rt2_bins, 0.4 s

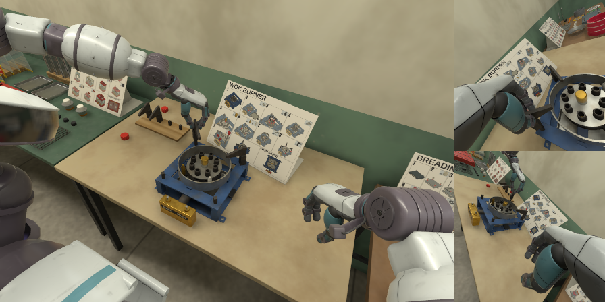R 504 -429 241, -1 -1 -100, 82 58 -1, 36, tips 21 30 153, 34 86 154, 9 87 154. L 752 86 190, 1 -3 -100, -70 72 -3, 5, tips 22 -45 153, 33 -71 154, 9 -70 155. Base. Camera 102 -351 768, 67 30 -68, 46 -88 6

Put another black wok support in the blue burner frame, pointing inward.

0 128 128 128 128 128 128 177 128 128 128 128 128 128 128 128 128 128 128 121 128 128 128 255 128 128 128 128 128 128 128 128 128 128 128 128
